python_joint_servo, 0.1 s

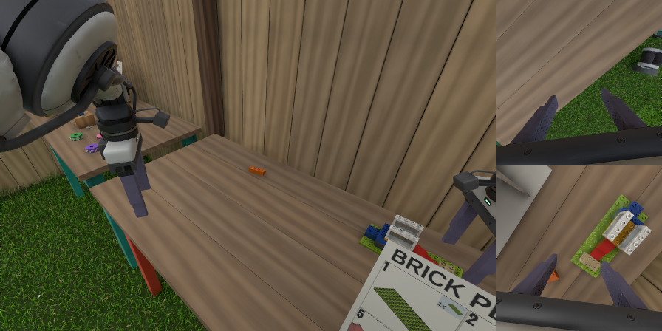R joints 107 58 -118 83 -79 78 -60, 508 -404 117, 0 0 -100, 99 -15 0, 86. L joints 124 -17 142 75 44 67 -101, 551 305 178, 0 0 -100, -93 -38 0, 86. Torso joints 284. Base. Camera 158 10 553, 83 9 -56, 11 -99 0
right.servo_j([1.868, 1.007, -2.054, 1.440, -1.384, 1.364, -1.043])
right.gripper.move(0.086)
left.servo_j([2.163, -0.290, 2.475, 1.316, 0.773, 1.162, -1.762])
left.gripper.move(0.086)
torso.move(0.284)
base.move(0.000, 0.000, 0.000)

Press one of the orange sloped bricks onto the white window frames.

right.servo_j([1.875, 1.135, -2.062, 1.529, -1.433, 1.370, -1.272])
left.servo_j([2.163, -0.291, 2.474, 1.316, 0.773, 1.161, -1.761])
